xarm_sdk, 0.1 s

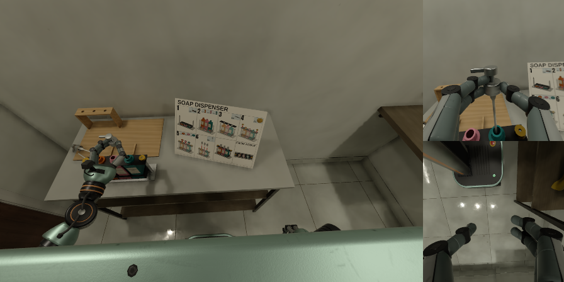R 129 -303 853, 0 0 -100, 100 0 0, 59, tips 0 -39 145, 12 38 146, -12 38 146. L 458 334 1089, 100 -6 -1, -6 -99 -12, 19, tips 0 18 145, 12 -15 146, -12 -22 146. Base. Camera 121 -3 1580, 56 -3 -83, -5 -100 0
right.set_servo_cartesian([128.7, -302.8, 853.1, 179.8, 0.2, 90.0])
right.set_gripper_position(401)
right.move_thumb(0.0, -38.7, 145.4)
right.move_index(11.5, 37.9, 146.4)
right.move_middle(-11.5, 37.9, 146.4)
left.set_servo_cartesian([458.5, 334.4, 1088.7, -93.4, -83.0, -90.3])
left.set_gripper_position(131)
left.move_thumb(0.0, 18.4, 144.9)
left.move_index(11.5, -14.8, 145.9)
left.move_middle(-11.5, -21.5, 146.1)
base.move(0.0, 0.0, 0.0)

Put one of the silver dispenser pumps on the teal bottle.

right.set_servo_cartesian([128.8, -302.7, 853.1, 179.8, 0.1, 90.0])
right.set_gripper_position(405)
right.move_thumb(0.0, -39.0, 145.4)
right.move_index(11.5, 39.0, 146.6)
right.move_middle(-11.5, 39.0, 146.6)
left.set_servo_cartesian([458.7, 334.5, 1087.0, -93.2, -83.0, -90.4])
left.set_gripper_position(33)
left.move_thumb(0.0, 5.0, 139.8)
left.move_index(11.5, -11.1, 144.7)
left.move_middle(-11.5, -2.7, 138.5)
